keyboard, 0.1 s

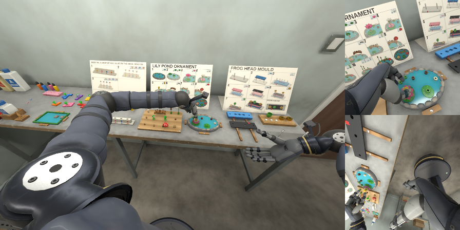R 341 419 296, -92 4 39, 0 99 -11, 96, tips 15 -12 123, 21 106 124, 4 106 125, -13 107 122, -28 104 102. L 140 472 523, 40 92 -6, -11 -2 -99, 12, tips 15 -28 124, 15 -66 125, 6 -43 74, -10 -40 66, -21 -40 59. Base. Head 35 42. Camera 548, 0 67 74, 100 0 0

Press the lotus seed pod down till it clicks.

L> w2 j2
